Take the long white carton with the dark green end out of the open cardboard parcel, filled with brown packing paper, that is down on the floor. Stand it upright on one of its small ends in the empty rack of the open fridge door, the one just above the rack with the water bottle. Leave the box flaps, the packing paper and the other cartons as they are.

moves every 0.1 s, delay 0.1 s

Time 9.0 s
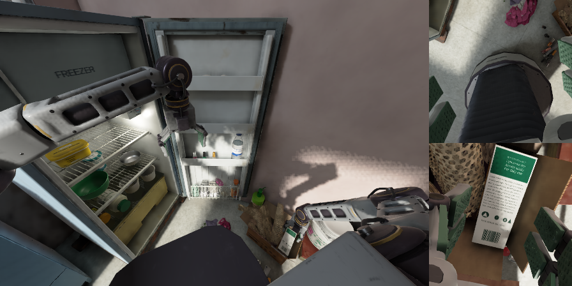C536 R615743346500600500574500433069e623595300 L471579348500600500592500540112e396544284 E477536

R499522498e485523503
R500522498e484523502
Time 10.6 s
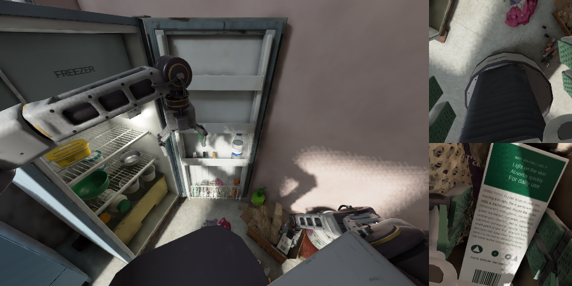C536 R613764347500600500575500433069e607618300 L471578348500600500592500540112e397544284 E477536

hold
hold
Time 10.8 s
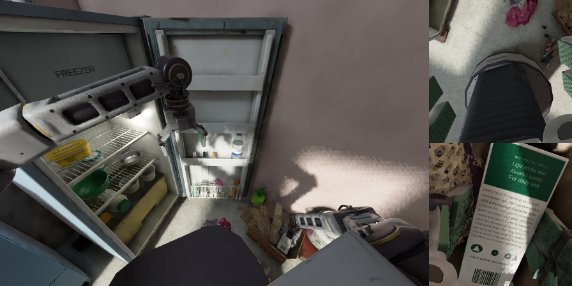C536 R613764347500600500574500433061e607618300 L471578348500600500592500540112e397544284 E477536

hold
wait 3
R500486500
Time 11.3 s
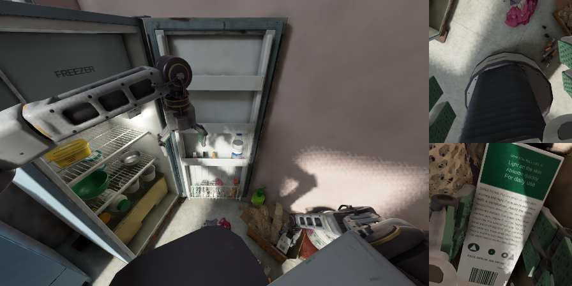C536 R613764347500600500575500433059e607617300 L471578348500600500592500540112e397544284 E477536

R500472500
R501460501
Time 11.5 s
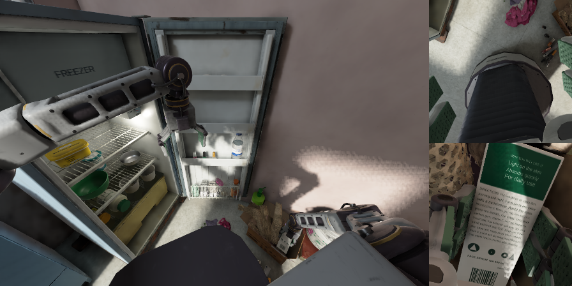C536 R613761347500600500575500433059e609615300 L471578348500600500592500540112e396544284 E477536

R500456499
R500451499500500500500
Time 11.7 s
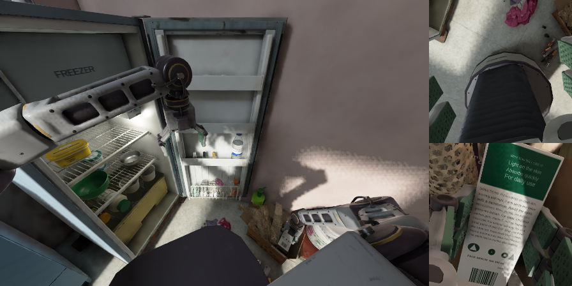C536 R613752347500600500575500433059e615607301 L471578348500600500592500540112e396544284 E477536

R499447500
R496445502502499499500
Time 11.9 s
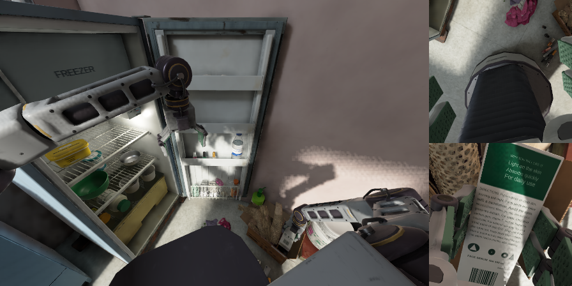C536 R613742347500600501575500433059e622597301 L471578348500600500592500540112e396544284 E477536

R492446504505499498500
R487453505508499497500
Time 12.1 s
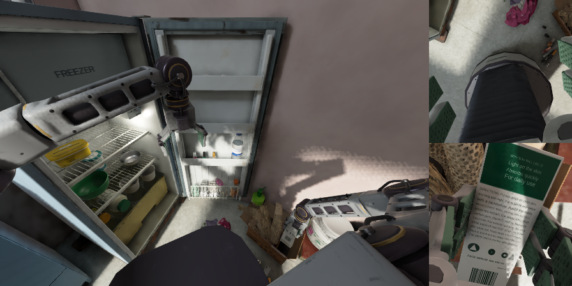C536 R611730348502600503575501434059e627586300 L471578348500600500592500540112e396544284 E477536

R484460507509498496500
R482465509510498496500
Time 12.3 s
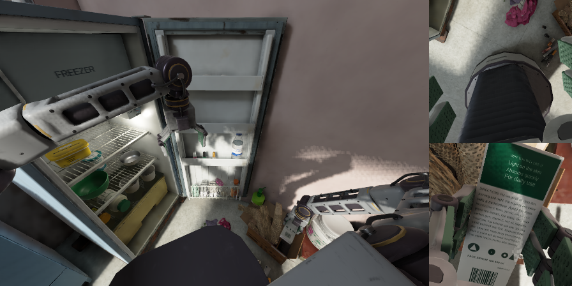C536 R608721349504599510576503435059e630578299 L471578348500600500592500540112e396544284 E477536

R482466509512498496500
R481466509513498495500
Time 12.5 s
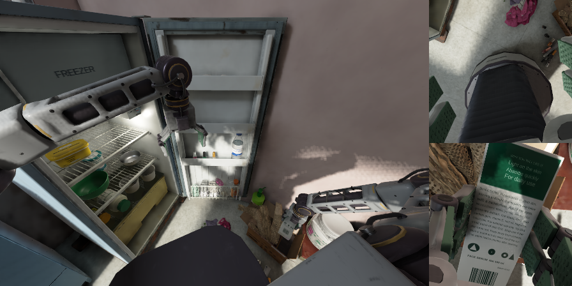C536 R604713351507598518577506437059e632572298 L471578348500600500592500540112e396544284 E477536

R479465510513498495500
R476460512514497495500
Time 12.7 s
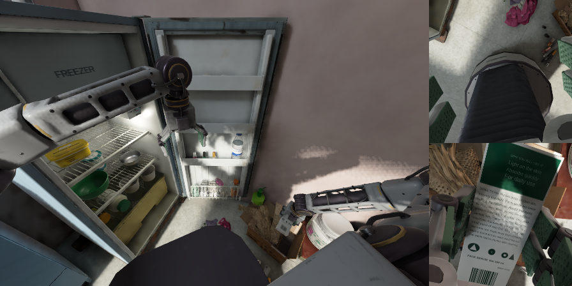C536 R600706353510596527578509439059e633568297 L471578348500600500592500540112e396544284 E477536

R474456512516497494500
R472454513517497493500
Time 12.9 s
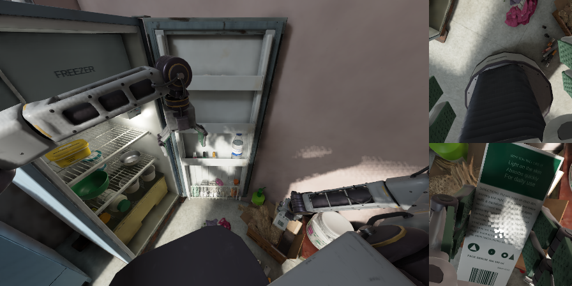C536 R595697356513592538580512442059e634564296 L471578348500600500592500540112e396544284 E477536

R472454513517497493500
R473455512517497493500
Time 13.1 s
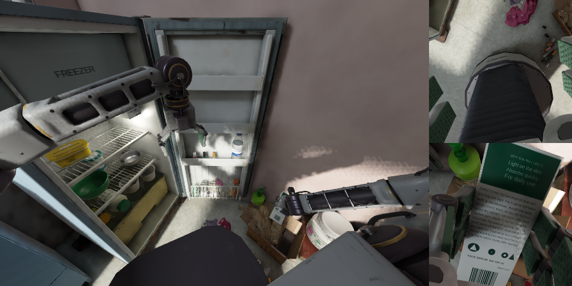C536 R588687359517585550582516445059e634562295 L471578348500600500592500540112e397544284 E477536

R473455511517497493500
R472453512517497493500
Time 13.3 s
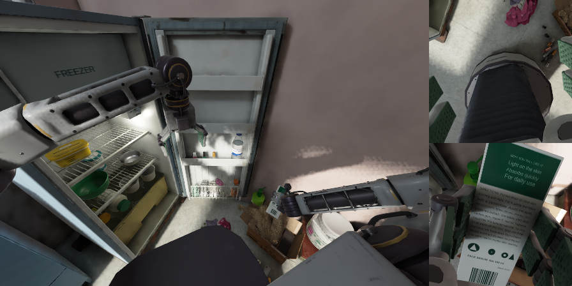C536 R582677361520577561584518449059e634561295 L471578348500600500592500540112e397544284 E477536

R472454512517497493500
R472454511517497493500
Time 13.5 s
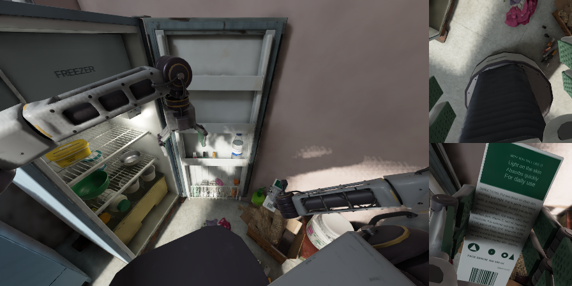C536 R576667364522568570586520454059e634561295 L471578348500600500592500540112e397544284 E477536

R473454511516497493500
R473453511516497492500
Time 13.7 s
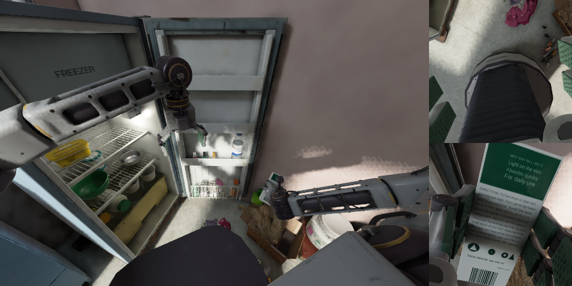C536 R570657367523557579588522458059e634563296 L471578348500600500592500540112e397544284 E477536

R472454511517497492500
R473453510517497493500
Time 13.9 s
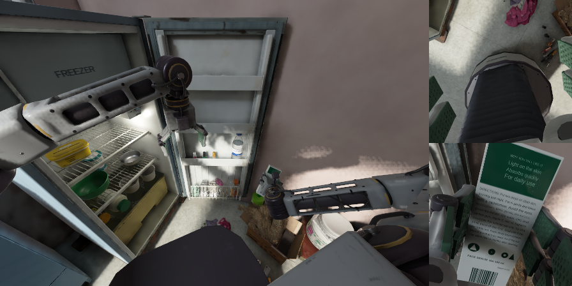C536 R564647369524546586590522463059e633566297 L471578348500600500592500540112e397544284 E477536

R474454509516497493500
R473453509516497492500e491517512
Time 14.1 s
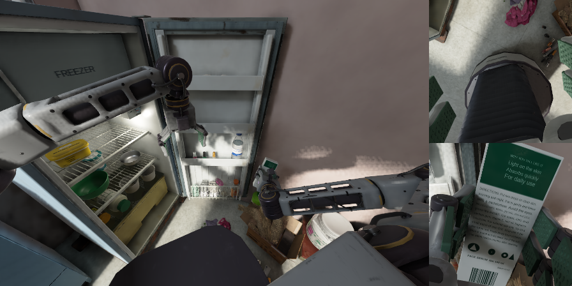C536 R559637371524534591592522468059e632570299 L471578348500600500592500540112e397544284 E477536

R473452509516497492500
R472448510517497492500
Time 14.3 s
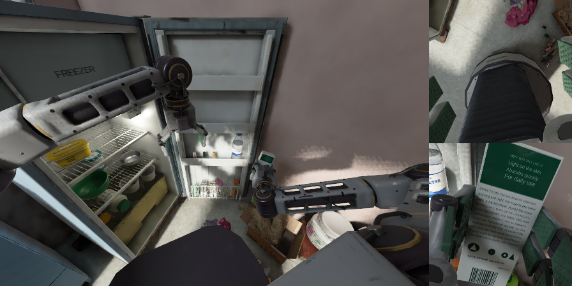C536 R553628374523522595594520472059e630573301 L471578348500600500592500540112e397544284 E477536

R473450508516497493500
R474452507516496493500
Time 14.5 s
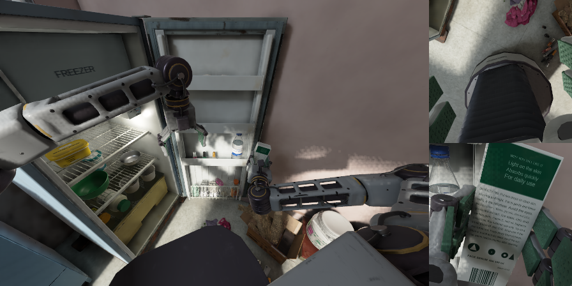C536 R547616376522508597596518477059e628576304 L471578348500600500592500540112e397544284 E477536

R475451506516496493500
R475450506515496494500
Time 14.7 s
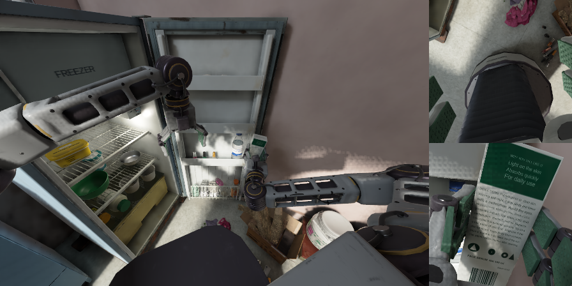C536 R541606378519496598597515482059e626579306 L471578348500600500592500540112e397544284 E477536

R476449505515496494500
R476450504515496494500
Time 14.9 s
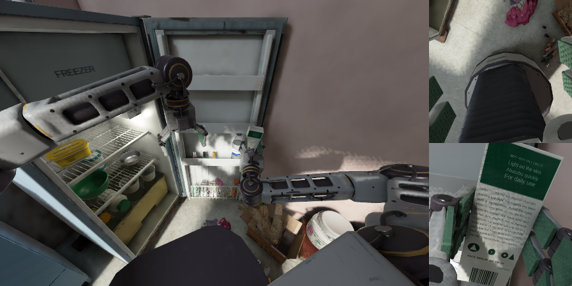C536 R536595379516484597598513486059e624581308 L471578348500600500592500540112e397544284 E477536

R477450505515496494500e491501511
R478450505515496494500
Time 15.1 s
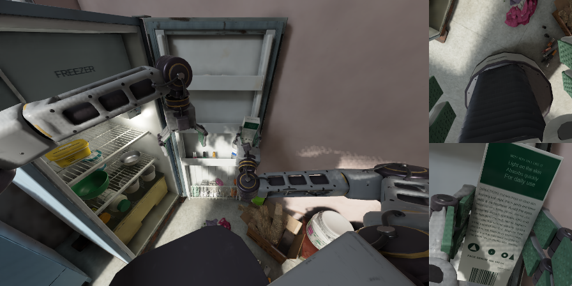C536 R531584380512472595599510490059e622582310 L471578348500600500592500540112e397544284 E477536

R478451504514496494500
R480455504512496494500
